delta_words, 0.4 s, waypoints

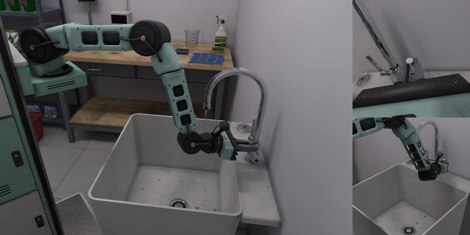R 275 517 714, 98 16 12, 12 2 -99, 13. Camera 1487, 1 50 87, 100 -3 0

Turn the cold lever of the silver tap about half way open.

R left 15 down 8 away 4 tipnear 2 tipright 17 close 13
